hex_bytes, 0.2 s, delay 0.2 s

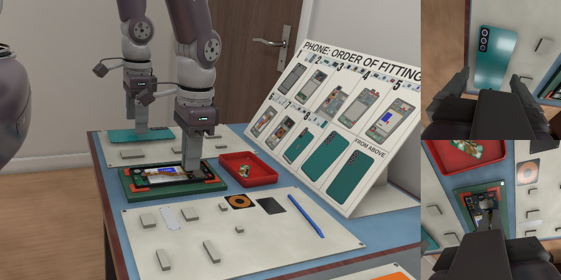R -12 317 646, 1 100 0, 37 0 -93, 9. L -158 319 858, 0 100 0, 39 0 -92, 94. Base. Camera 362, 3 38 92, 100 -8 0

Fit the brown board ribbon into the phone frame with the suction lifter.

7FB80A8217F488A7FCFF5800800800800800800000800800800
